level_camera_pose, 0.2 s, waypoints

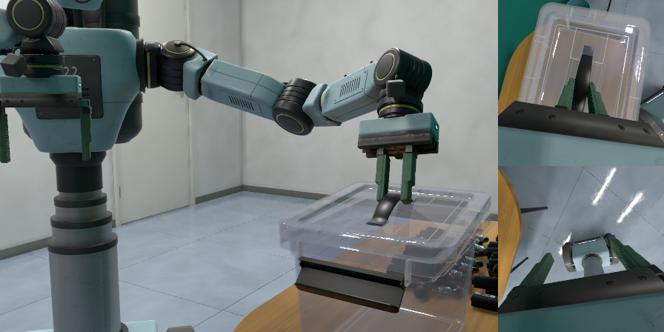R -320 95 802, 0 100 0, -98 0 -19, 110. L 214 154 745, -17 86 -48, -84 13 53, 24. Camera 383, 0 14 99, 100 1 0
R420524450500600500402500481110 L553538436483586452416513553024

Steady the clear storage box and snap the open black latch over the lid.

L553538436481586453419513557000
